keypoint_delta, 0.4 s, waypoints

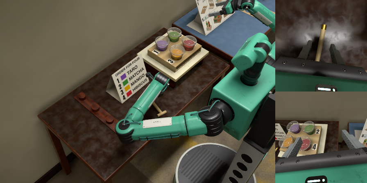R 478 1110 1592, -74 53 41, 48 0 88, 110. L 103 1444 1168, -15 96 22, 85 1 53, 50. Base. Camera 1526, 0 77 64, 100 0 0

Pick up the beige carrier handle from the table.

R500500500 L500560505502501500501501501
